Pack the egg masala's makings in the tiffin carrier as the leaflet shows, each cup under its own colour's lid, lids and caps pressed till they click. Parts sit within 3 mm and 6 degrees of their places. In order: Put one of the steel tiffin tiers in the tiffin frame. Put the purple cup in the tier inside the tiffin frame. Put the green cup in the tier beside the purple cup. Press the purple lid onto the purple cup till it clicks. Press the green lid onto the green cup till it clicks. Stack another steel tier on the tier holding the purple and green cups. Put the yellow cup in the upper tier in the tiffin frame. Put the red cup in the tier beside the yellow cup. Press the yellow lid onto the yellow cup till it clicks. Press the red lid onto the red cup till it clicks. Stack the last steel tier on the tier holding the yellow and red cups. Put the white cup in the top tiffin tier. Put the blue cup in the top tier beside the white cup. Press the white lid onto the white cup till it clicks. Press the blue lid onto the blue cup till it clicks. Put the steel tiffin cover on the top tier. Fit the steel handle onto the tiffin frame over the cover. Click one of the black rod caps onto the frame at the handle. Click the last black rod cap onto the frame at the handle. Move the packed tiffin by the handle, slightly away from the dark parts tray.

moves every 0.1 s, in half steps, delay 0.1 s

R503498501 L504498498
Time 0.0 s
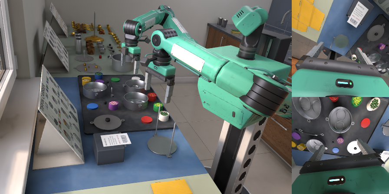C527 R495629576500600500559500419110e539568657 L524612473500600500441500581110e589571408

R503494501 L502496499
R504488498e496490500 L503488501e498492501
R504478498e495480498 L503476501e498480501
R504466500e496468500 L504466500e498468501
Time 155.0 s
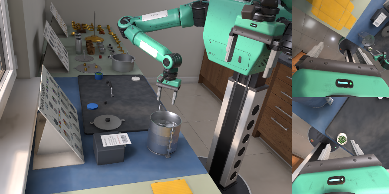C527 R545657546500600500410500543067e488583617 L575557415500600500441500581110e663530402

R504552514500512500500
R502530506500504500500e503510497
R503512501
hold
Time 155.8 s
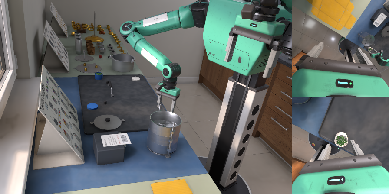C527 R546669550500600500416500554067e491589620 L575557415500600500441500581110e663530402

R499546507
R500544504
R501528502
hold
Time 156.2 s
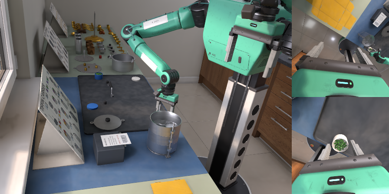C527 R546678551500600500415500553067e493593620 L575557415500600500441500581110e663530402

hold
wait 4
R502498499
hold
hold
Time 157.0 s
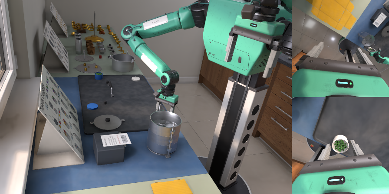C527 R546678550500600500415500553067e493593620 L575557415500600500441500581110e663530402

R501500502
R501500502500500500460
R501500502500500500460
R501498502500500500460
R501498502500500500490
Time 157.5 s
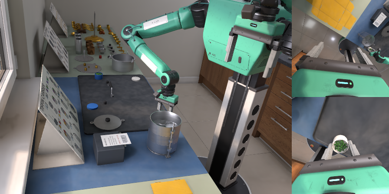C527 R546678550500600500416500553052e493593620 L575557415500600500441500581110e663530402

R501496502500500500490
R501480502500500500490
R501458502
R500430500500502500500e487466499
R502410495500508500500e482458494
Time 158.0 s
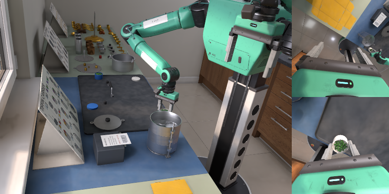C527 R546673550500600500416500554052e493592621 L575557415500600500441500581110e663530402

R501396482500518500500e483462485
R502392469500530500500e483468470
R504394453500536500500
R505404439500536500500
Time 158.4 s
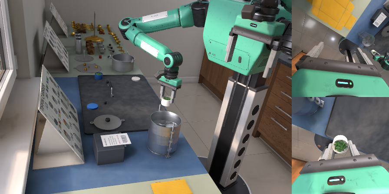C527 R546651546500600500425500567052e489584618 L575557415500600500441500581110e663530402

R505416424502536499500
R504430412502536499500
R504448401500536500500e496488398
R505464394498536501500
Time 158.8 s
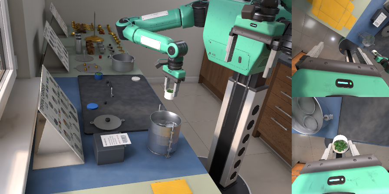C527 R546634528500600501446499584052e486581601 L575557415500600500441500581110e663530402

R504484392500536500500
R505502394499534498500
R503522403497522499500
R503538420498508501500
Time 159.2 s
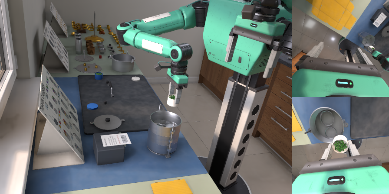C527 R547633505501600501469499595052e489581579 L575557415500600500441500581110e663530402

R502544454
R501540482
R499522498
hold
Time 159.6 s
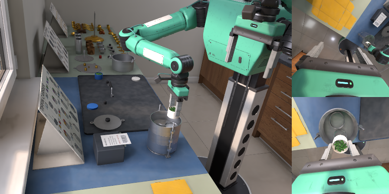C527 R547641496500600501470499595052e493586571 L575557415500600500441500581110e663530402

hold
R501500502
R501504502
R501520502
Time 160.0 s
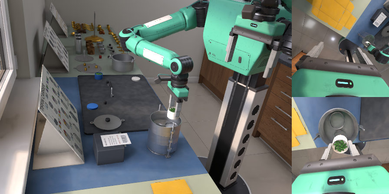C527 R547642496500600501470500595052e493586571 L575557415500600500441500581110e663530402

R501540502
R501550502
R499548503
R499536503
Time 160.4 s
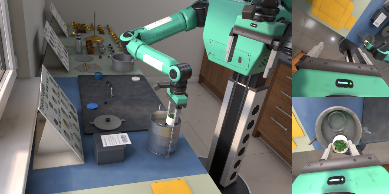C527 R547650495500600501470499595052e494590571 L575557415500600500441500581110e663530402

R499524503
R502512504
hold
hold
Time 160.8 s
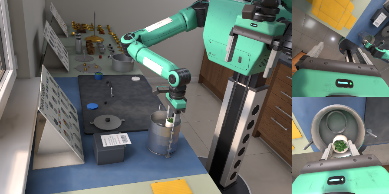C527 R547654495500600500470500595052e495592572 L575557415500600500441500581110e663530402

hold
R501498502500500500500
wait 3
R499500503500500500516
hold
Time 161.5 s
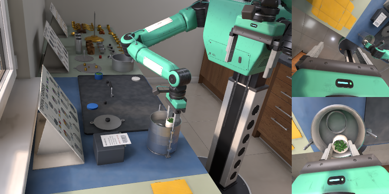C527 R547654495500600500470500595052e495592572 L575557415500600500441500581110e663530402

hold
hold
R502492504
R502480504
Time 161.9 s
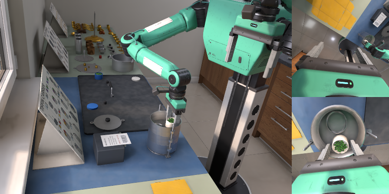C527 R547655495500600501470499595068e496592572 L575557415500600500441500581110e663530402

R500460506
R495438513499500498500
R484426529
R467432555
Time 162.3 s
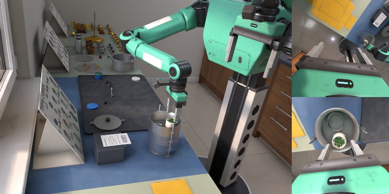C527 R546645497500600500470500595068e494589572 L575557415500600500441500581110e663530402

R451452579
R442476594
R440492599501500502500e479474615
R442500598e486472617
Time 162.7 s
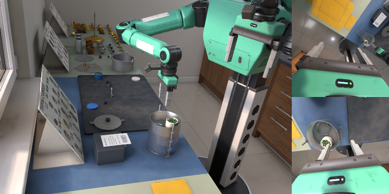C527 R536636513500600500470500595068e488583590 L575557415500600500441500581110e663530402

R440500599
R440502599
R441504597
R441506597
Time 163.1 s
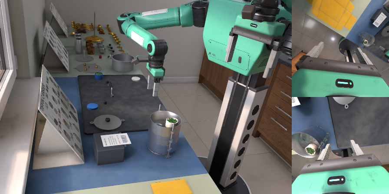C527 R523637534500600500470500595068e486577616 L575557415500600500441500581110e663530402

R440508599
R440508599e536464611
R442510598e541460607
R441510597e546462598
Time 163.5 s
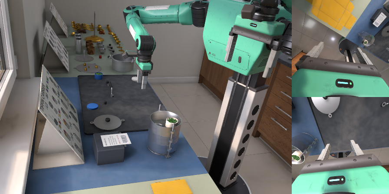C527 R510639554500600500470500595068e493571642 L575557416500600500441500581110e663530402

R443512596
R441512597
R443512596
R442512598501500502500
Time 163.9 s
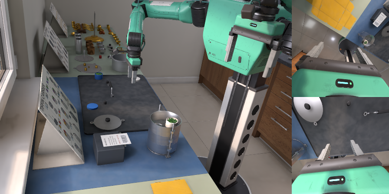C527 R498642574501600500470500595068e503563662 L575557416500600500441500581110e663530402

R442512598
R443512596
R443510596
R443510596
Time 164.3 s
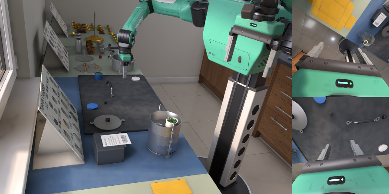C527 R485645595500600500470500595068e514556675 L575557416500600500441500581110e663530402

R443510596
R445512595
R443512598
R443510596
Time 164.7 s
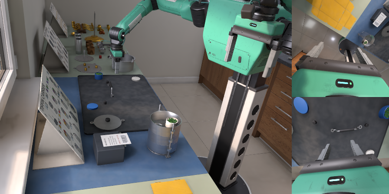C527 R472648615500600500470500595068e522551681 L575557416500600500441500581110e663530402

R444510593
R444512593
R445514595
R445516595
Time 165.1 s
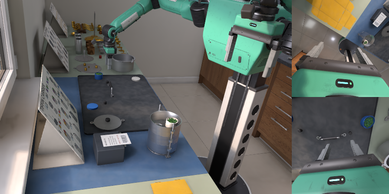C527 R460651635500600500470500595068e525549683 L575557416500600500441500581110e663530402

R446522592
R447532590
R452542581
R461550566
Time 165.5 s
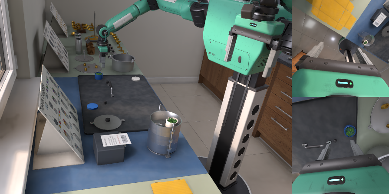C527 R448657655501600500470500595068e522551681 L575557416500600500441500581110e663530402

R475554548
R487546525
R497528508
R502510499
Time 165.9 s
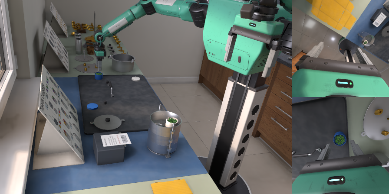C527 R442667664501600500470500595068e517557677 L574557416500600500441500581110e663530402

hold
R502498499
hold
R502506499
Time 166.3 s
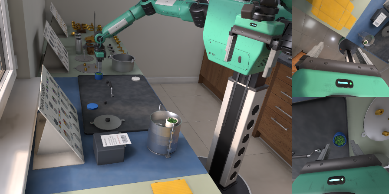C527 R442668664500600501470500595068e516558676 L575557416500600500441500581110e663530402

R506524498
R505542496
R503548497
R502542499
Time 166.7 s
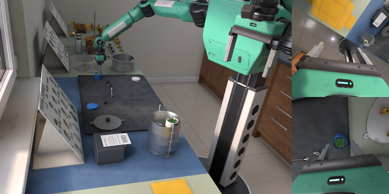C527 R442675663500600500470500595068e514561674 L575557416500600500441500581110e663530402

R503522501
hold
hold
hold
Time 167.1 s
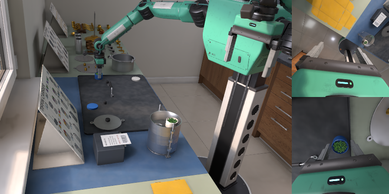C527 R442679663500600501470500595068e513564672 L575557416500600500441500581110e663530402

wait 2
R504496498
hold
R504496498
hold
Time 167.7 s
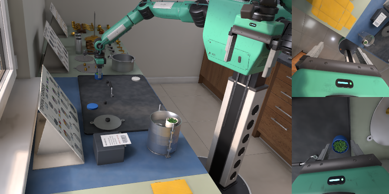C527 R442679663500600501470500595068e513564672 L575557416500600500441500581110e663530402

hold
R502496499498500501460
R502496499498500501460
R503498501500500500460
R502498499500500500490
